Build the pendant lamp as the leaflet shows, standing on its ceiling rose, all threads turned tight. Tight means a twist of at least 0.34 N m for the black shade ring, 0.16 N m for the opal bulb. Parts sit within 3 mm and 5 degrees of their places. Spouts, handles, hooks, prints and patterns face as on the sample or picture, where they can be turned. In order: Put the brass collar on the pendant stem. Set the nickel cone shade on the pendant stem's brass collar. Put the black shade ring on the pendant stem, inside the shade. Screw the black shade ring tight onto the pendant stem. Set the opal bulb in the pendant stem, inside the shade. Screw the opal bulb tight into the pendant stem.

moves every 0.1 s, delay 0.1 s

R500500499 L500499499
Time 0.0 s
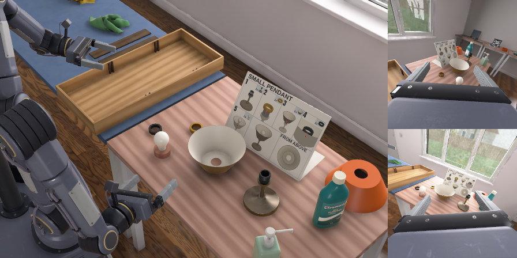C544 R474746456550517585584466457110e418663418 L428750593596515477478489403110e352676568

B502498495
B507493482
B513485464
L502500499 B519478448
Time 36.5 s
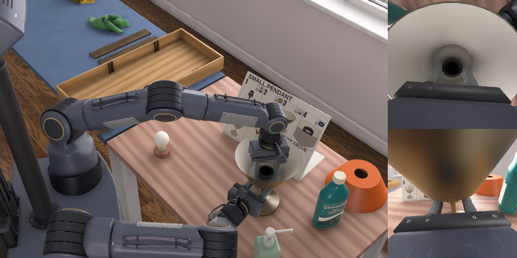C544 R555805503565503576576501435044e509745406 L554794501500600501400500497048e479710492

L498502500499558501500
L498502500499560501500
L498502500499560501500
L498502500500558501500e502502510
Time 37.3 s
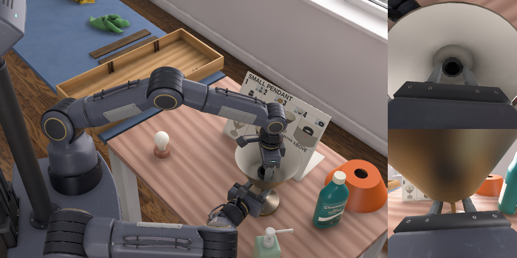C544 R555805503565503576576501435044e509745406 L554794501501600500505500600048e480707502

L497502501500559500500
L497502501500560500500e502503509
L497502501500558501500
R500499500 L498502500500559500500
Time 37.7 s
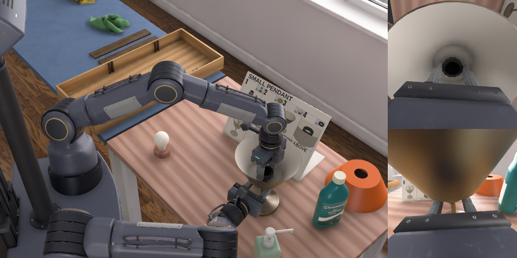C544 R555805503565503576576501435044e509745406 L554794501500600500583500555048e480707507

L498502501500559500500
L498502501500560500500
L498502501500559500500
L498502501500559500500
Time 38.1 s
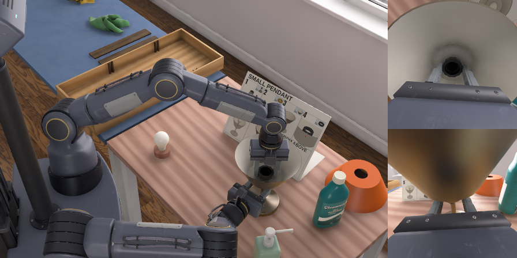C544 R555805503565503576576501435044e509745406 L554794501500600500597500476048e481708512

L498502501500555500500
L498502501500537500500
hold
L498502500500503500500
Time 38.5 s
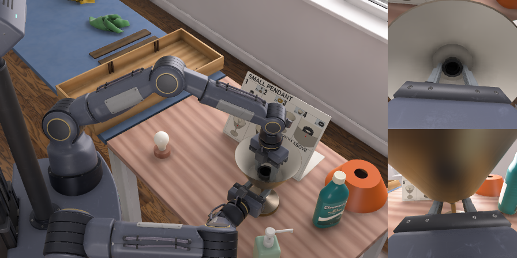C544 R555805503565503576576501435044e509745406 L554794501500600500567500425048e481709515

hold
L498502500500501500514
hold
hold
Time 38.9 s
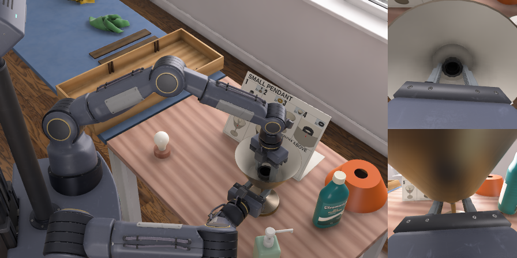C544 R555805503565503576576501435044e509745406 L554794501500600500564500424048e481709515

L499501500
L499498500500496499500
L499498500500478500500
L499498500500458500500
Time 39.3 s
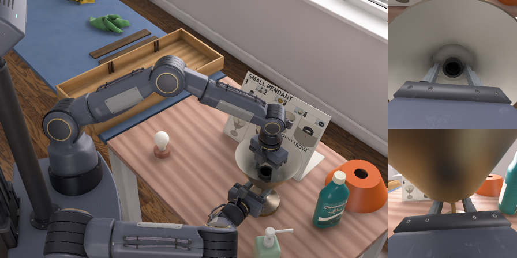C544 R555805503565503576576501435044e509745406 L553795501500600500568500427062e481708515

L499499500500447500500
L499498501500444500500e500499486
L499498500500445500500
L499498500501444500500
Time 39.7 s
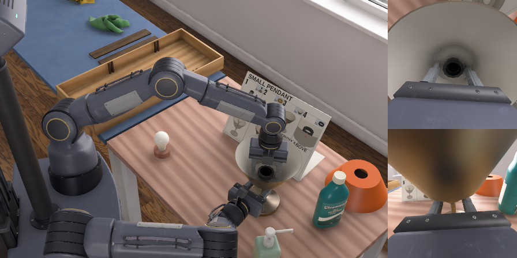C544 R555805503565503576576501435044e509745406 L553795501500600499600500491062e481707511

L499499500501443500500
L499499501500443500500
L499499500500445500500
L498499500500445500500
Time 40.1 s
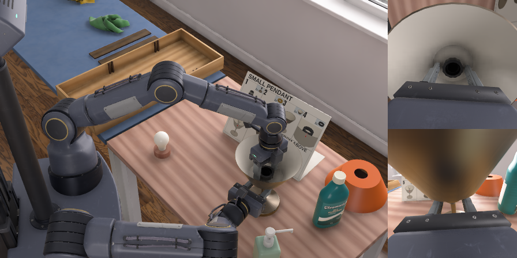C544 R555805503565503576576501435044e509745406 L554794501500600500575500566062e480707506

L499499500500444500500
L499499500500444500500
L499500500500445500500
L499499500500444500500
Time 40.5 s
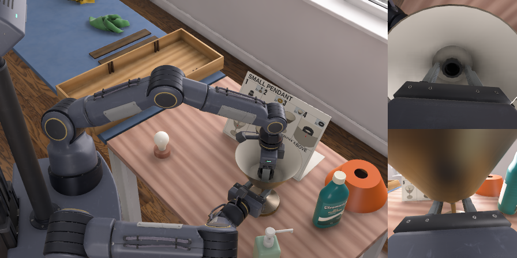C544 R555805503565503576576501435044e509745406 L554794501500600500506500600062e480707502

L499499501500444500500
L499499500500444500500e501506487
L498499499500444500500
L498499500500444500500
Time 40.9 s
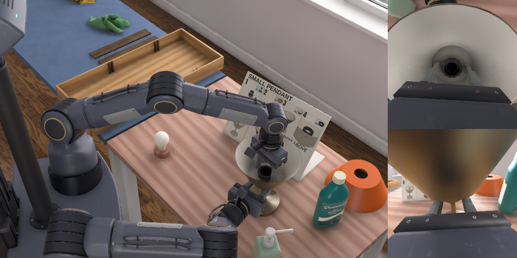C544 R555805503565503576576501435044e509745406 L554794501500600500433500575062e480708498

L499500501500444500500
L499500501500444500500
L499499500500443500500
L499499500500444500500
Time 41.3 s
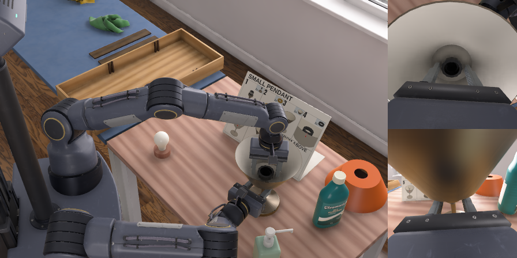C544 R555805503565503576576501435044e509745406 L554795501500600500400500505062e480710494

L499499500500444500500
L499499500500443500500e500508489
L499499500500443500500
L499499500501448500500
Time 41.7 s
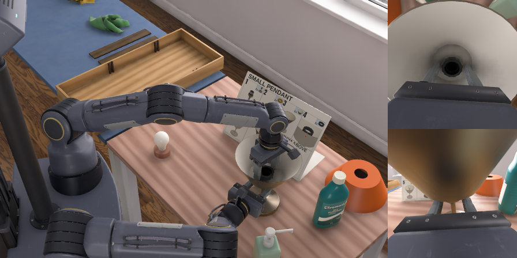C544 R555805503565503576576501435044e509745406 L554794501500600499427499432062e480712490

L499499501501467500500
L499499500500486500500
hold
L498500500500500500480
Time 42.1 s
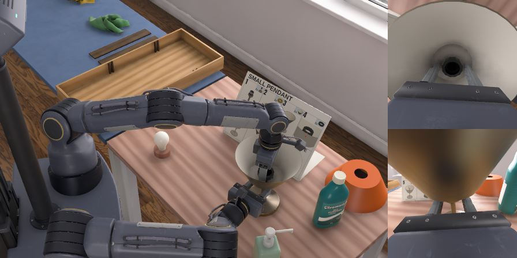C544 R555805503565503576576501435044e509745406 L554794501499600500459500409062e479713488

hold
L499499501
hold
hold
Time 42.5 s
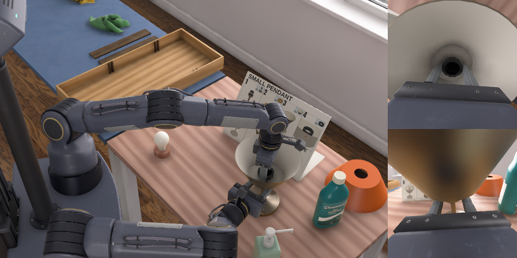C544 R555805503565503576576501435044e509745406 L554795501499600500459500409049e479713488

hold
L499499500500504499492
L499499500500523499500
L499499500500545500500
L499499500500557499500
